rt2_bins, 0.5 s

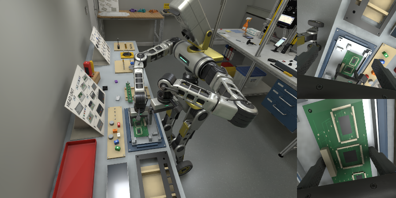R 426 110 884, 0 0 -100, 98 -19 0, 87. L 380 290 1093, 0 0 -100, 100 0 0, 110. Base. Camera 653 736 1645, -31 -70 -64, -93 37 5

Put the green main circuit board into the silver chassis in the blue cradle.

0 128 128 123 128 128 128 76 128 128 128 128 128 128 0 128 128 128
